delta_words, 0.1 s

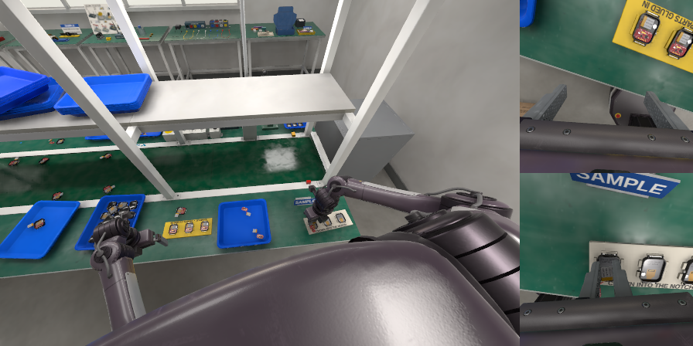R 246 780 298, 0 100 0, 93 0 36, 16. L -430 719 157, 0 100 0, 94 0 35, 110. Base. Camera 826, 0 81 59, 100 0 0

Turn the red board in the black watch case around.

R right 7 near 2 cw 18 close 2 L right 0 tipaway 0 B500500500
